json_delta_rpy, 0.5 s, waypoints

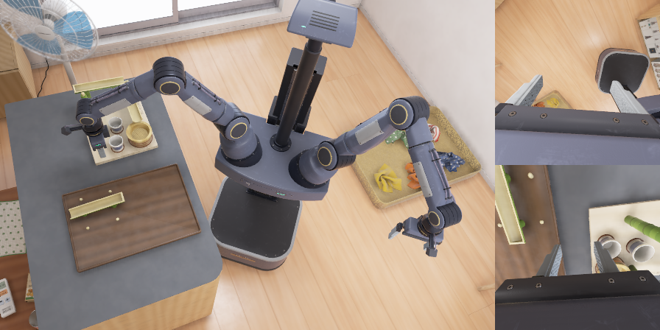R 265 -635 167, 0 0 -100, -78 -62 0, 52. L 307 497 275, 0 0 -100, 0 -100 0, 110. Camera 938 -37 1509, -51 -4 -86, -27 95 12

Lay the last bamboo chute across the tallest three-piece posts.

{"right": {"position": {"x": 155.0, "y": 63.4, "z": -73.0}, "rotation": {"roll": -0.3, "pitch": -0.2, "yaw": -0.7}}, "left": {"position": {"x": 0.2, "y": 0.2, "z": -0.2}, "rotation": {"roll": -0.1, "pitch": 0.0, "yaw": 0.1}}}
